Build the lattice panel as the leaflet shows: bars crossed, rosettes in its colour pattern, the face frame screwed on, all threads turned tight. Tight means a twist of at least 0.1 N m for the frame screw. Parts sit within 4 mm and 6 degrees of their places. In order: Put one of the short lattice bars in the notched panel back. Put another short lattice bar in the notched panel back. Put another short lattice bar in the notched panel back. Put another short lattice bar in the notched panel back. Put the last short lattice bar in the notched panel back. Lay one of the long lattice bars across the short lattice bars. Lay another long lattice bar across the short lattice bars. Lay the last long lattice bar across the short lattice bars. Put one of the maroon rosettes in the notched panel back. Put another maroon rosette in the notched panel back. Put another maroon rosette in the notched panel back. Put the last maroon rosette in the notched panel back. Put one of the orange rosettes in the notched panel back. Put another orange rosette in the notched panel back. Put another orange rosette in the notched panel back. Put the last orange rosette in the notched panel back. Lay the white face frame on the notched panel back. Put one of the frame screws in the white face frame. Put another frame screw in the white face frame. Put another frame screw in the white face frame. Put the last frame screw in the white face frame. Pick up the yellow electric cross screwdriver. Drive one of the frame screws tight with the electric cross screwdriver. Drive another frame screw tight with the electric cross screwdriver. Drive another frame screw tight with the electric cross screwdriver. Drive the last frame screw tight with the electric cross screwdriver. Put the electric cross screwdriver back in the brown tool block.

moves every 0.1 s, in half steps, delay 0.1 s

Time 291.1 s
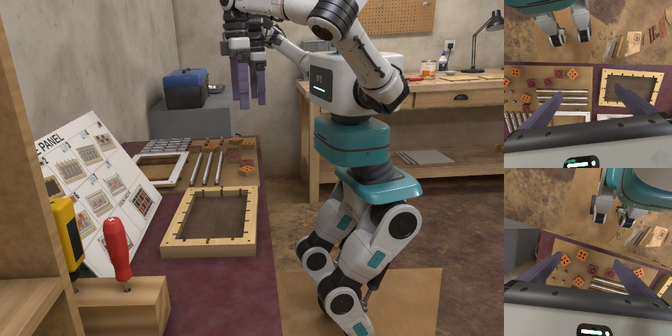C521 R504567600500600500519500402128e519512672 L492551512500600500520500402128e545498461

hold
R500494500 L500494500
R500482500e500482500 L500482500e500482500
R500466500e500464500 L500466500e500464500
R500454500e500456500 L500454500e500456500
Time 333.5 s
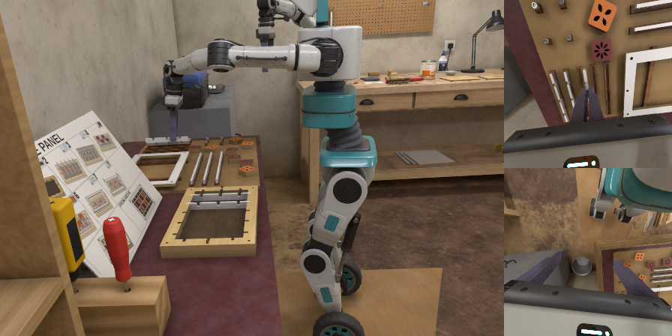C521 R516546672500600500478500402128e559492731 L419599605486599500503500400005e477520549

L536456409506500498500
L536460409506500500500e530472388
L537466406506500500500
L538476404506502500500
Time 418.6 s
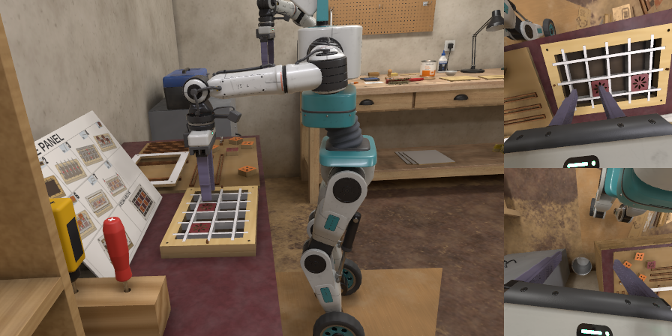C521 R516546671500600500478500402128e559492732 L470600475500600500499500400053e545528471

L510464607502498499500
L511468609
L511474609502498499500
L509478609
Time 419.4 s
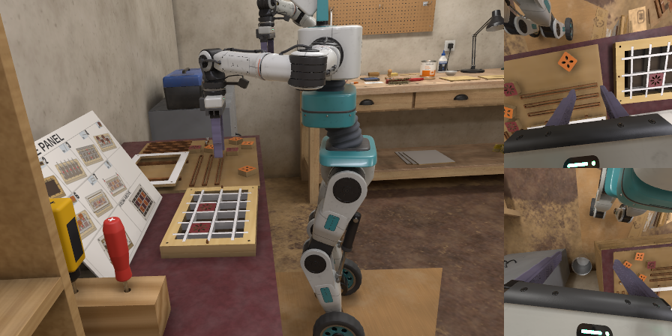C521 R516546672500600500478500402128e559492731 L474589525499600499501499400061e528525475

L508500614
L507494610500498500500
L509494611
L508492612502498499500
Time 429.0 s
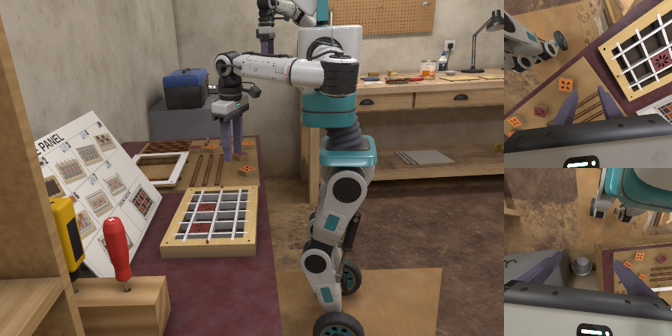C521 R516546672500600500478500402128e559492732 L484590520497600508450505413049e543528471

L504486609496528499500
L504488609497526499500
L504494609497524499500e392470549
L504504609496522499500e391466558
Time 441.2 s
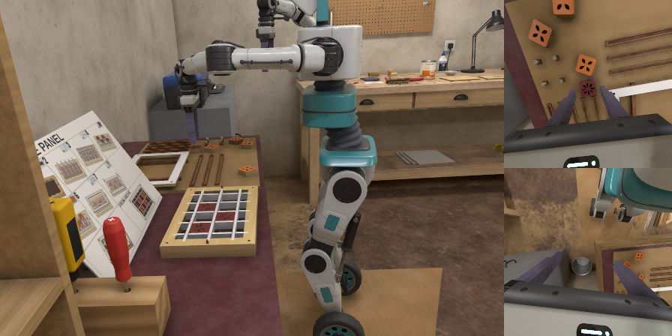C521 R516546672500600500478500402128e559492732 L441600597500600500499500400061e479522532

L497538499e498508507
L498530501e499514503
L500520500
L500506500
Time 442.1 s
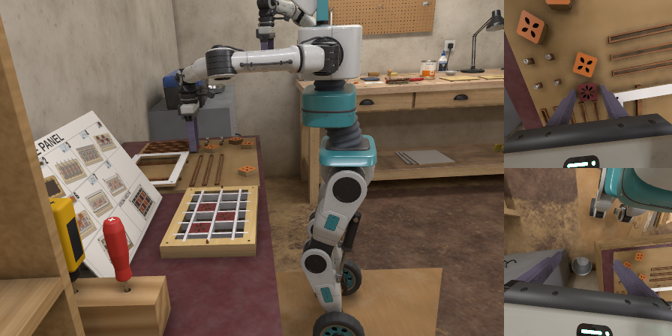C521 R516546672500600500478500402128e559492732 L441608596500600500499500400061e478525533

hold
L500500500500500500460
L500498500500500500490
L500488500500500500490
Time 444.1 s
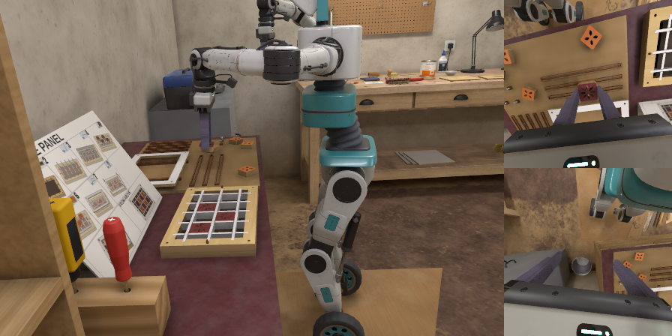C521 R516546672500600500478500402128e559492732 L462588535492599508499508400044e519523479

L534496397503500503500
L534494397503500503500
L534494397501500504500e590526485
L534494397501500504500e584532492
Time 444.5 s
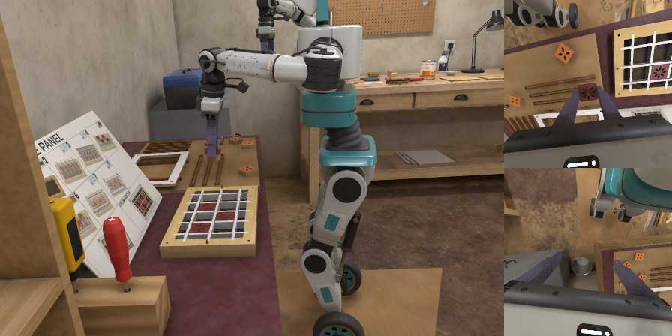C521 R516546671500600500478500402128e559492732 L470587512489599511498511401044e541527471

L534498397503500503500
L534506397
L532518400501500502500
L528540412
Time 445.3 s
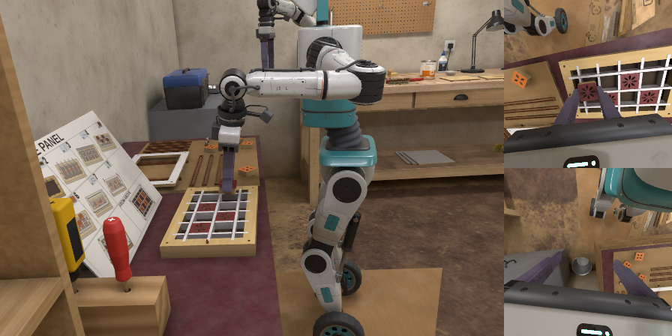C521 R516546671500600500478500402128e559492732 L482598477486598515498515401044e566535471

L500506500
hold
L500500500
hold
L500504500
L498510501500502500500
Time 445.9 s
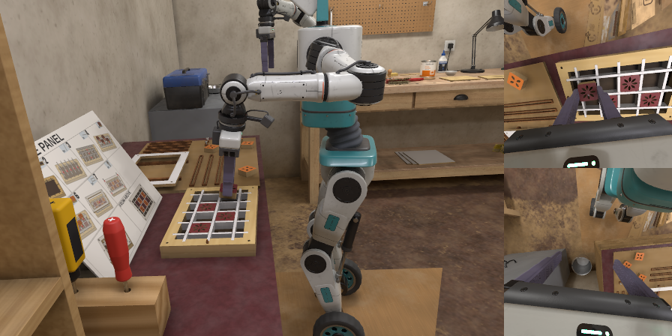C521 R516546672500600500478500402128e559492732 L482600477486598514498514401044e566535472

L500510500
L503506497
L506506494
L505508496
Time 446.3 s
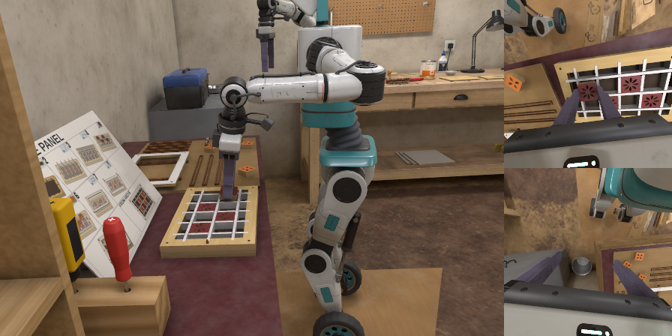C521 R516546671500600500478500402128e559492732 L482602476487598514497514401044e566535472

L500508500497500499500
L498508501491500493500
L498508501485500486500
L498508501484500484500
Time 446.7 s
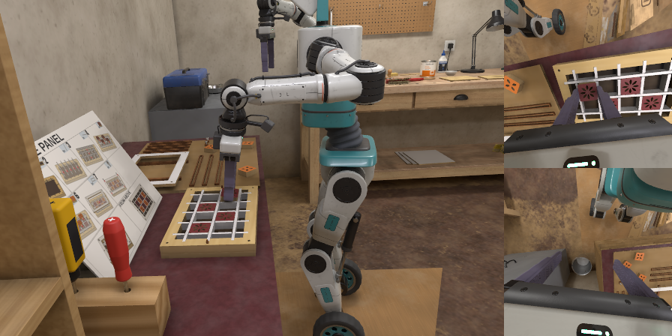C521 R516546672500600500478500402128e559492732 L483603476489599512497512401044e565535471

L496508501487500488500
L498508501490500491500
L498508501494500494500
L500504500497500497500
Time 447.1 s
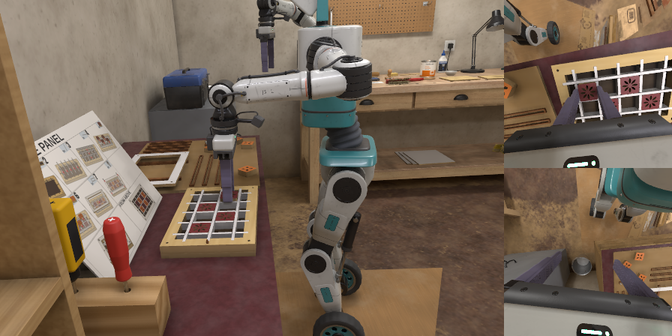C521 R516546672500600500478500402128e559492732 L482605476498600502498502400044e558532470

hold
hold
L500500500500500500510
L498500501500500500509
hold
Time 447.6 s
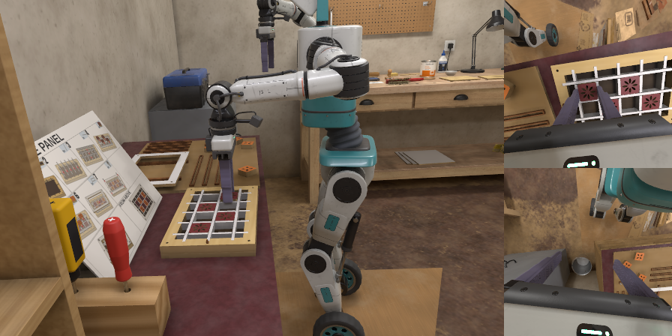C521 R516546672500600500478500402128e559492732 L482606476500600500498500400044e557531470

hold
L501494502
L501478504500502500500
L503458516500508500500
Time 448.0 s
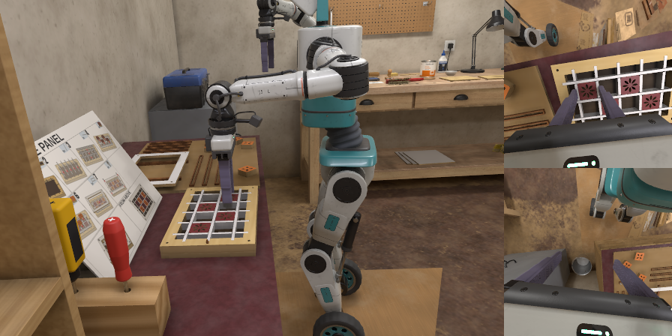C521 R516546671500600500478500402128e559492732 L482605477500600500498500400053e557531470

L506436536500516500500e504508501
L512430559500524500508
L515440579500532500500
L519456589500536500500
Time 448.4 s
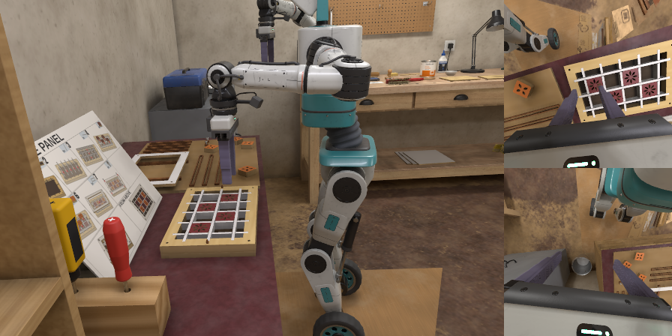C521 R516546671500600500478500402128e559492732 L483593484499600500487500401053e557532470

L517470591500536500500
L518482593502536499500
L518488593502538499500
L521498595502538499500e461494503
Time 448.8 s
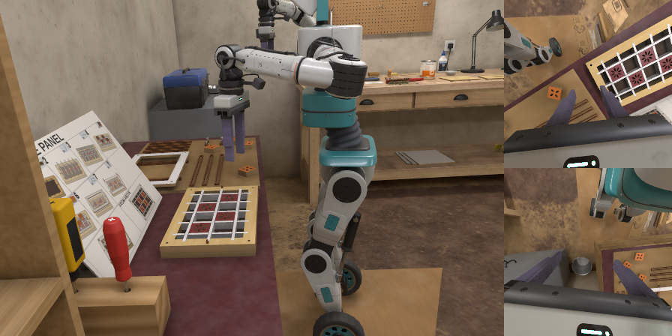C521 R516546672500600500478500402128e559492732 L487586504499600500461499408061e554531470

L522512598501536497500e449494505
L519532591501534497500
L516556575501530497500
L512566553502522499500
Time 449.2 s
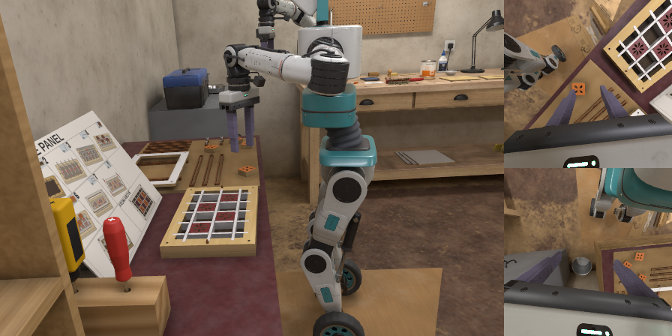C521 R516546672500600500478500402128e559492732 L491588524499600499437499422061e543529471

L507556527
L503536509502504499500
hold
hold
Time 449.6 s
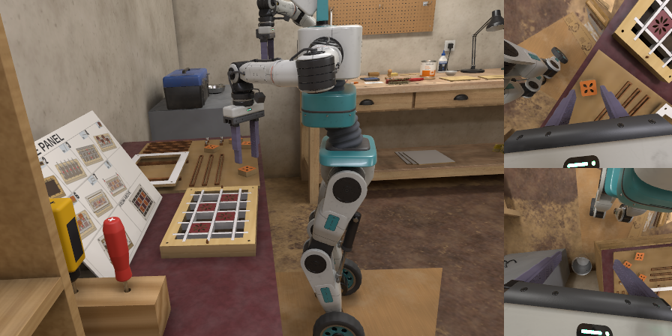C521 R516546671500600500478500402128e559492732 L493600532500600500429500429061e538527472

hold
L497516499
L497532499501502502500
L499536498
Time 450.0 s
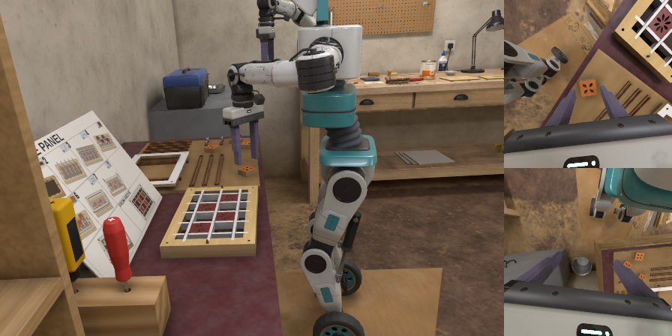C521 R516546672500600500478500402128e559492732 L492601532500600500429500429061e538527472

L500530500
L500518500
hold
hold
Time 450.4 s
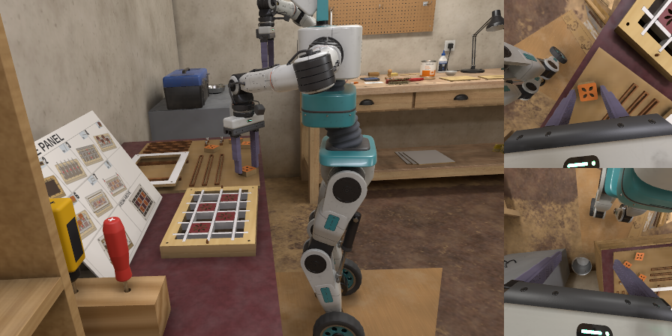C521 R516546672500600500478500402128e559492732 L492608532500600500428500430061e537528472

L500500500500500500460
L500500500500500500460
L500500500500500500460
hold
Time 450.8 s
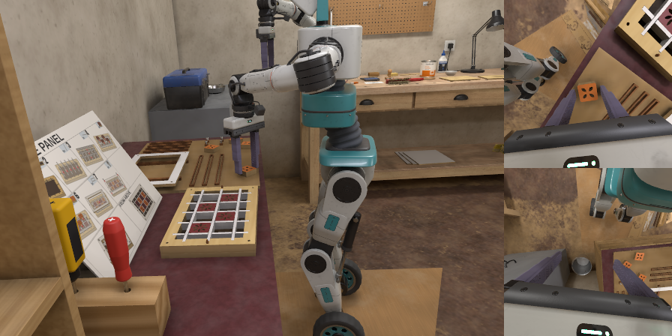C521 R516546672500600500478500402128e559492732 L492608532500600500428500430056e537528472

L500500500500500500460
L500500500500500500490
L500498500500500500490
L500488500500500500490
L499478498
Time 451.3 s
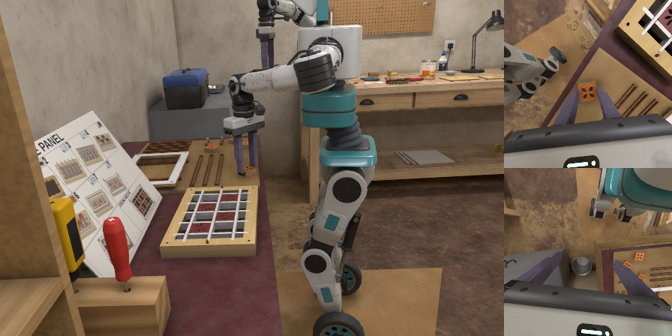C521 R516546672500600500478500402128e559492732 L493607531500600500428500430044e537528472

L497470492
L496468482499498498500
L487464458500492500500
L479460433503486501500
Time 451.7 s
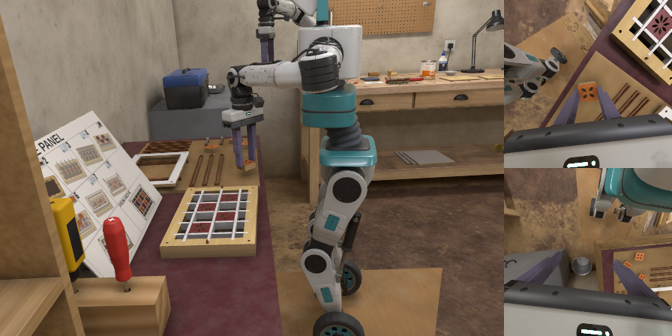C521 R516546672500600500478500402128e559492732 L492601529500600500429500429044e540528472

L475458418506482500500e557518495
L473460412506478500500
L473464410505474502500
L472468408505472502500
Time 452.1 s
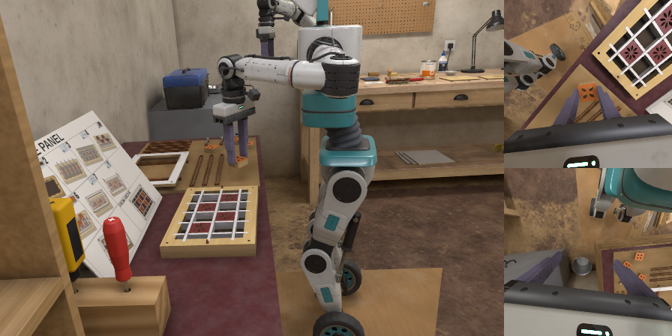C521 R516546671500600500478500402128e559492732 L486592511499600505441504420044e551530470

L471476406505470502500
L471486404505468502500
L472494402505468502500e511508500
L470498402506468504500e498508501
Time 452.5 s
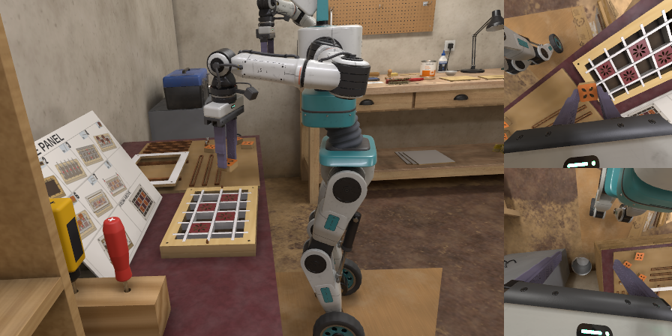C521 R516546672500600500478500402128e559492732 L480587490496599510461508408044e556531470

L468500403506468504500e494502500
L468502403504470505500e483498500
L468510403503472503500
L469520405503474503500
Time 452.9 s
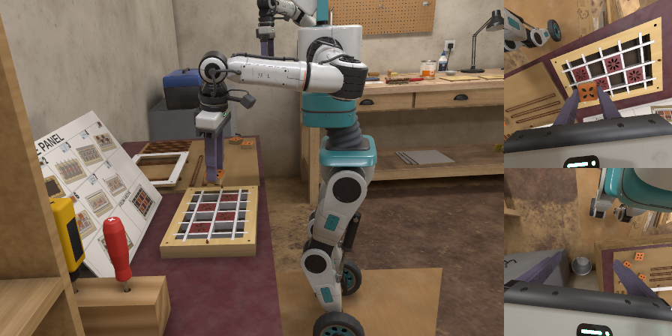C521 R516546672500600500478500402128e559492732 L474588469490599514482512402044e555532470

L473538418501478504500
L479554433499484503500
L485552459499490503500
L491538480
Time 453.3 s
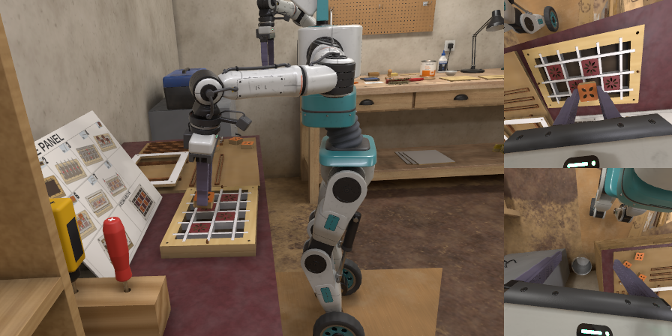C521 R516546671500600500478500402128e559492732 L469596452487598515496514401044e548530470

L497520492
hold
hold
hold
hold
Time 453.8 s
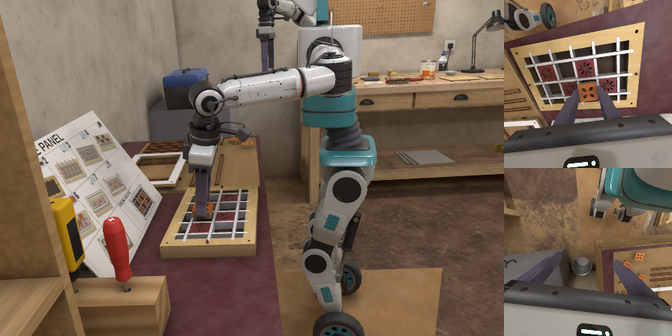C521 R516546672500600500478500402128e559492732 L469600451486598514497514401044e547530471

L499500503
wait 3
L501502502
L499508503
L500510500
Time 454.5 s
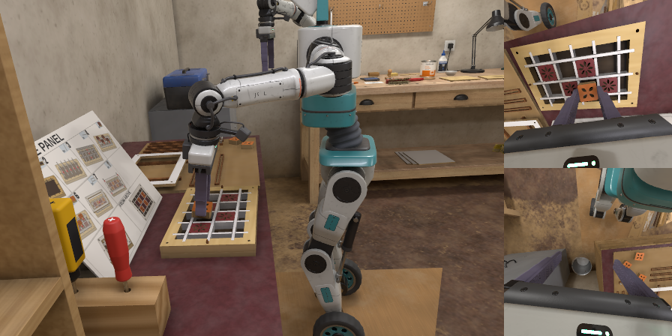C521 R516546672500600500478500402128e559492732 L469600451486598514497514401044e547530471

L501508497
L504506494
L505508496
L504508499
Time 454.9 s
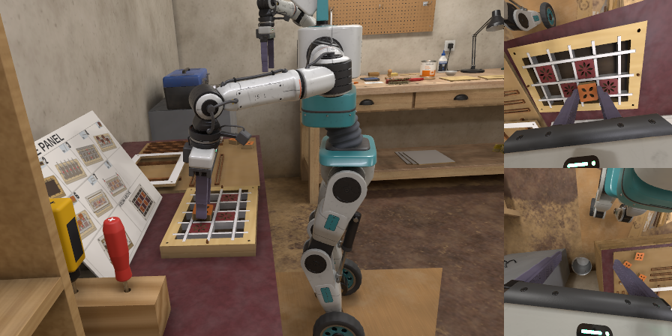C521 R516546672500600500478500402128e559492732 L469602451486598514497514401044e547530471

L500508500494500494500
L498506501488500489500
L497506503485500486500
L497506503486500486500
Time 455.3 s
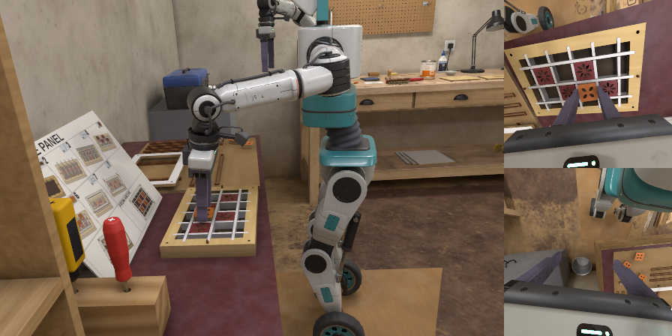C521 R516546672500600500478500402128e559492732 L469604451490599510498509400044e546529471

L497508503489500487500
L498510501490500491500
hold
hold
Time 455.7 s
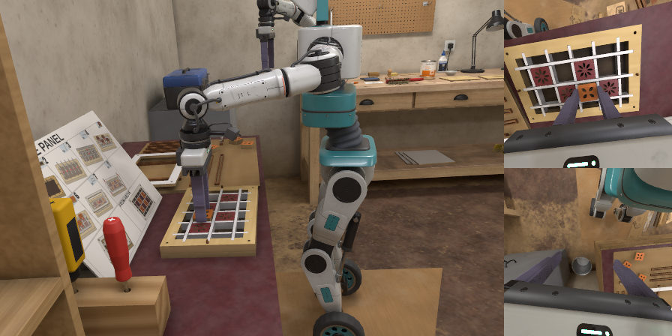C521 R516546672500600500478500402128e559492732 L469605451499600501498501400044e540528471

hold
L500500500500500500510
L500500500500500500509
hold
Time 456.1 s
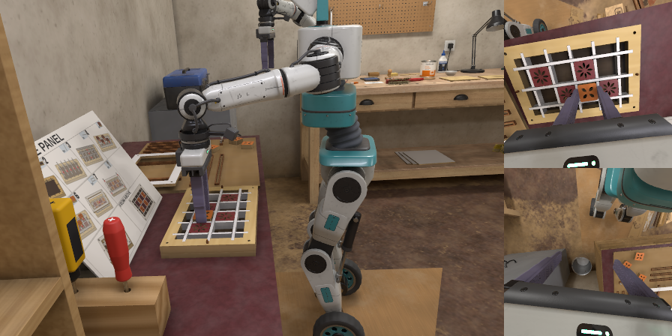C521 R516546672500600500478500402128e559492732 L469606451500600500498500400044e540528471

hold
L500496506
L498486520
L496474542
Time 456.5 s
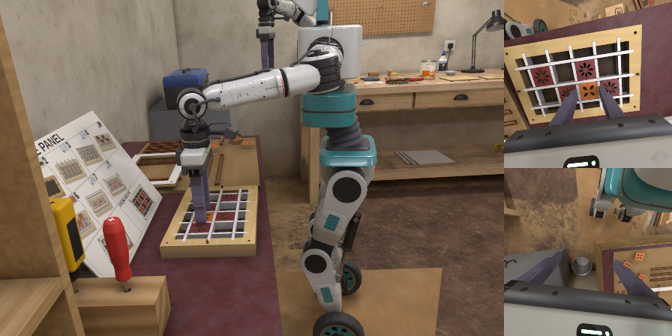C521 R516546671500600500478500402128e559492732 L469605452500600500498500400053e540528471

L493464570500504500500
L493460594500506500508
L492460603500506500500
L492464605502508499500
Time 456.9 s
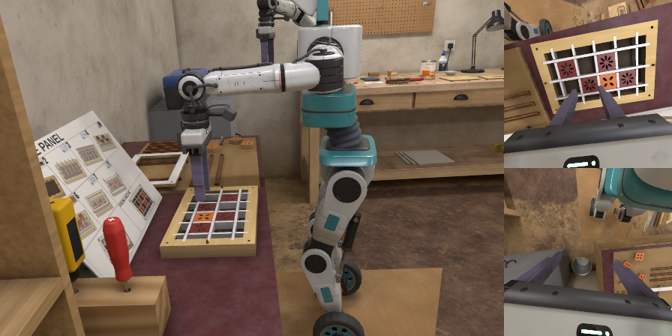C521 R516546672500600500478500402128e559492732 L467597468499600499495499400053e542528471

L491468607502510499500
L490472610502510499500
L492476611502510499500
L492482611502512499500
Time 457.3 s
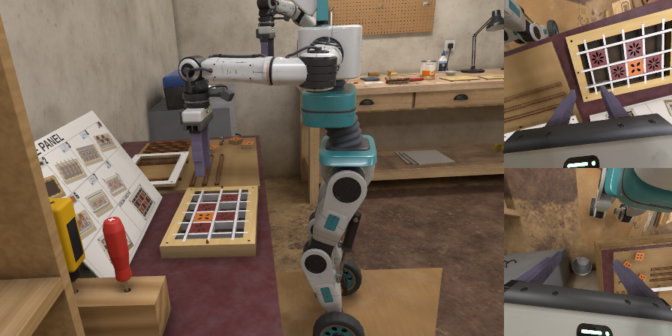C521 R516546672500600500478500402128e559492732 L465590492499600500488499401061e539527472

L492488611502512499500
L493494613502512499500
Re499500498 L493498613502512499500e438482524
L493500613502514499500
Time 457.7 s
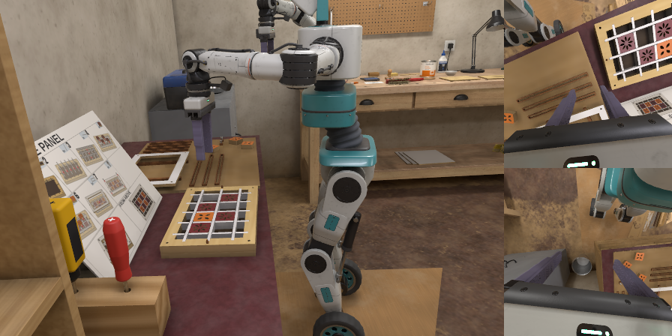C521 R516546671500600500478500402128e559492732 L463588516499600500479500402061e528525475

L491500611502514499500
L493504613502512499500
L493500613502512499500
L493496613502512499500e429478557
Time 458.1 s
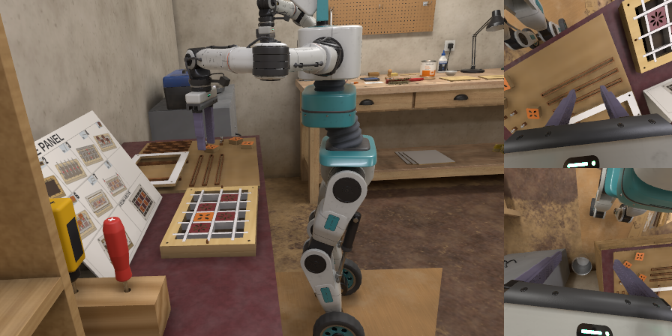C521 R516546671500600500478500402128e559492732 L461588541500600500470500405061e513521483

L492494611500512500500
L491492611501510502500
L492494611502510499500
L492498611502510499500
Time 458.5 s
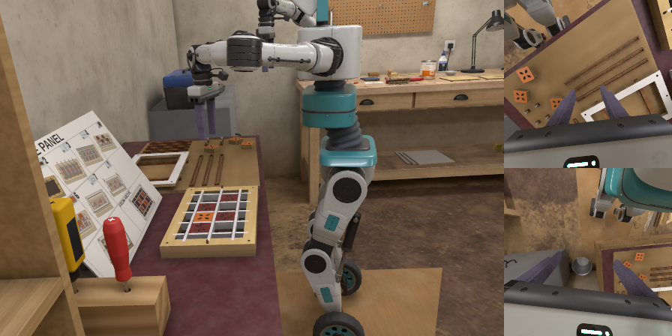C521 R516546672500600500478500402128e559492731 L459587565500600500462500407061e497516497

L492508611500510500500e446490589
L492524605501508502500
L494546591503506501500
L496558567502504499500
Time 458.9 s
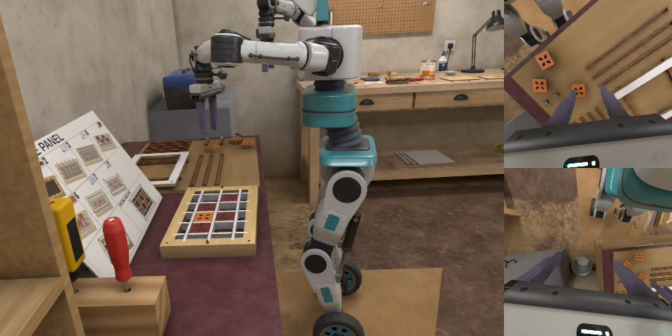C521 R516546672500600500478500402128e559492732 L457592591500600500456500410061e482517521

L496552537
L499536515
L499516503
L500504500
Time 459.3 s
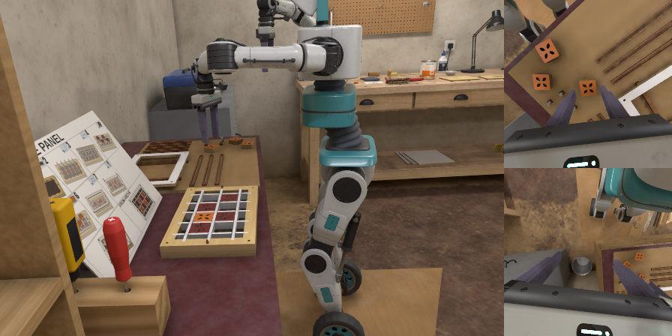C521 R516546672500600500478500402128e559492732 L457600596501600500455500411061e480520526

hold
hold
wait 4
L499514498500502500500
L499530498
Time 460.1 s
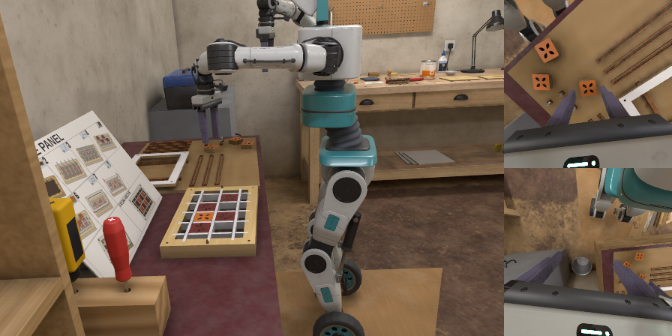C521 R516546672500600500478500402128e559492732 L457600596500600500455500411061e480521525

L500536500
L501532502e499508503
L500520500
hold
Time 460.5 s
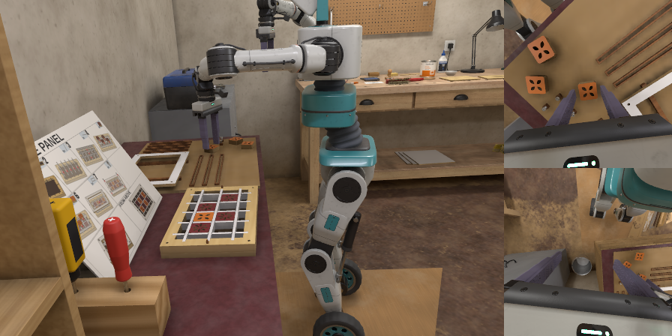C521 R516546672500600500478500402128e559491732 L457607596501600500454500411061e480524526

hold
L500500500501500502460
L500500500501500502460
L500500500500500500460
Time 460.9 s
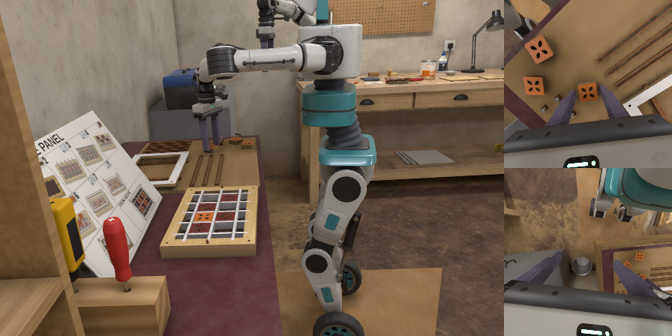C521 R516546672500600500478500402128e559491732 L457608596500600500454500411061e480524526

hold
L500500500500500500460
L500500500500500500490
L500498500500500500490
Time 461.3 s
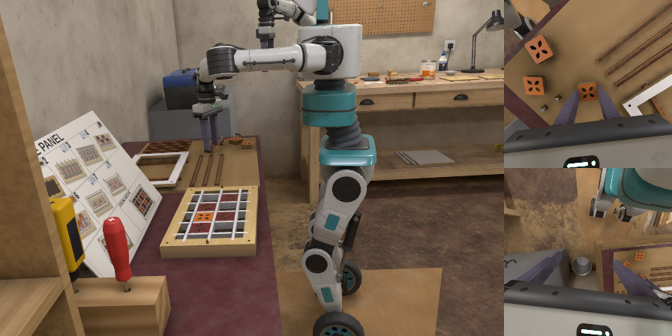C521 R516546672500600500478500402128e559491732 L457608596500600500454500411044e480524526

L502488499500500500490
L502476499
L501468491
L502464476
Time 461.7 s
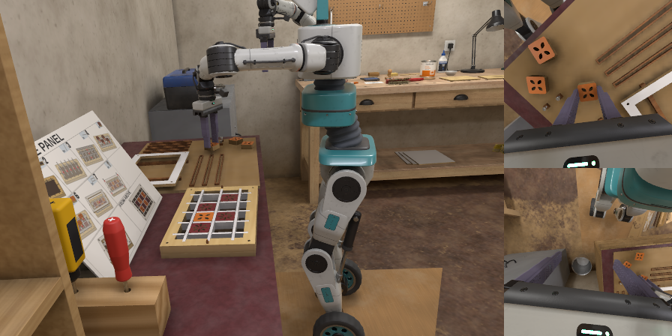C521 R516546672500600500478500402128e559491732 L457604595500600500454500411044e480523525

L504458446500498500500
L507454419502494499500
L510454401504492501500
L510460397504490501500e559488403
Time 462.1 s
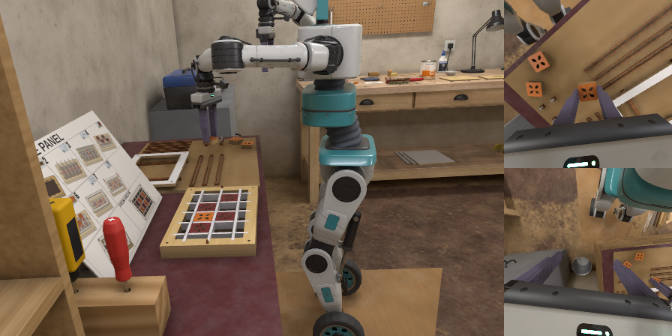C521 R516546672500600500478500402128e559491732 L458595582499600502457501410044e485519514

L511468394503488501500e567488408
L511474392503488501500
L510482390504486501500
L512490390504486501500
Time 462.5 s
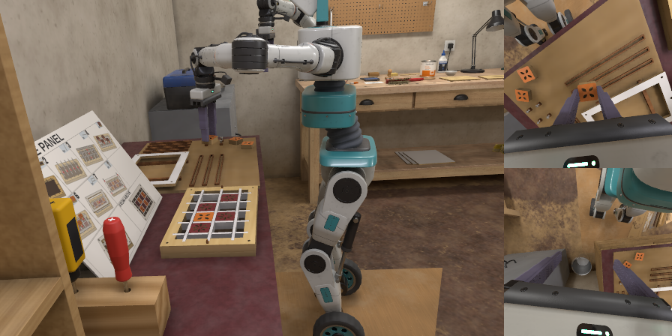C521 R516546672500600500478500402128e559492732 L461588559497600506465504407044e500518493

L512498390505486502500
L510502390505484502500
L509504389503484503500
L509502389503486503500
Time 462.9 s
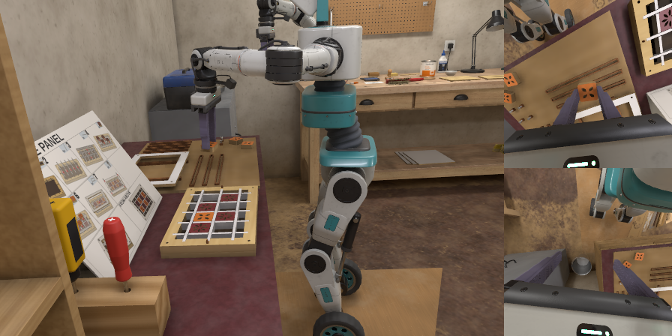C521 R516546671500600500478500402128e559492732 L463588535494599510476508403044e520523478

L509498389503486503500
L509494389503484503500
L509494389503486503500
L508496389503488503500
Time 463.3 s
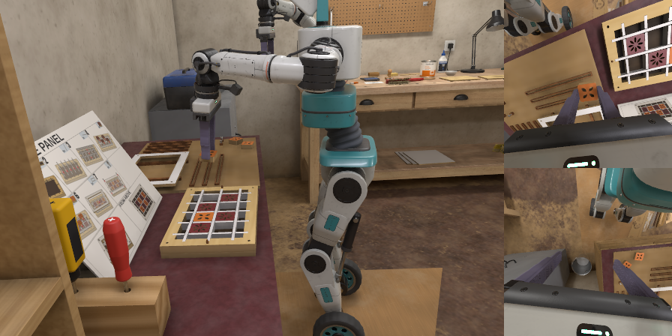C521 R516546672500600500478500402128e559492732 L466587507490599513487512402044e542528471

L508504389503488503500e549516495
L508514391501488504500e544518497
L508536402501490502500e534514499
L507554419501492502500
